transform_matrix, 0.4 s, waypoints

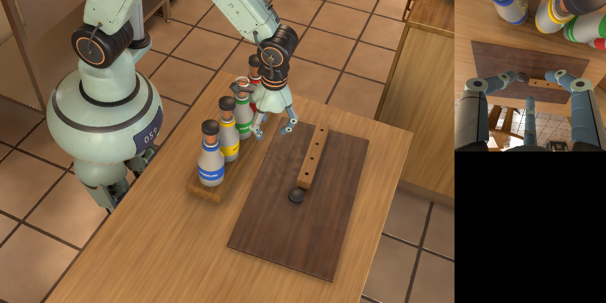R 448 26 229, 0 0 -100, 27 96 0, 57, tips 0 -36 146, 32 19 147, -31 18 147. Base. Camera 725 -801 1145, -28 59 -76, 90 44 1
matrix: -0.963 0.270 -0.004 0.448 0.270 0.963 0.005 0.026 0.005 0.004 -1.000 0.229; gripper: 0.057; thumb: 0.000 -0.036 0.146; index: 0.032 0.019 0.147; middle: -0.031 0.018 0.147
base: 0.000 0.000 0.000

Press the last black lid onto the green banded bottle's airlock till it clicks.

matrix: -0.999 0.037 0.002 0.545 0.037 0.999 0.000 0.013 -0.002 0.000 -1.000 0.114; gripper: 0.056; index: 0.032 0.018 0.147
